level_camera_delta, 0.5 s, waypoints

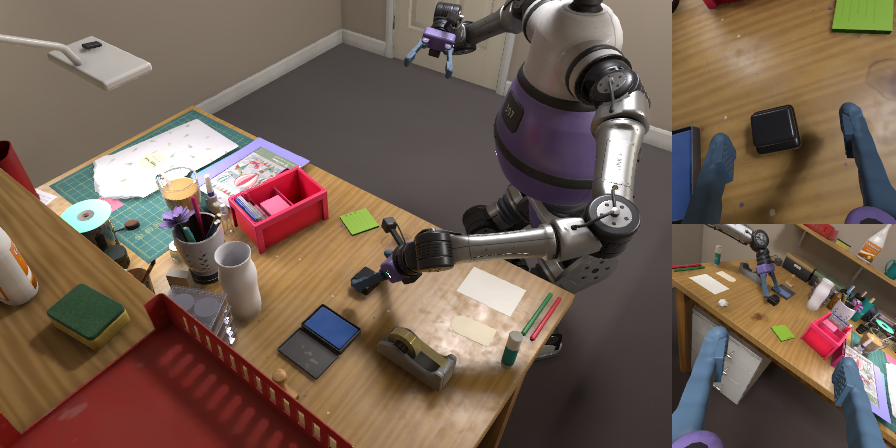R 223 677 1332, -35 28 -89, -93 -18 31, 100. L 54 888 794, -50 74 45, 67 0 75, 100. Camera 941, -2 68 73, 100 4 0

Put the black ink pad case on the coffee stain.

R500500500 L476530503500499500478
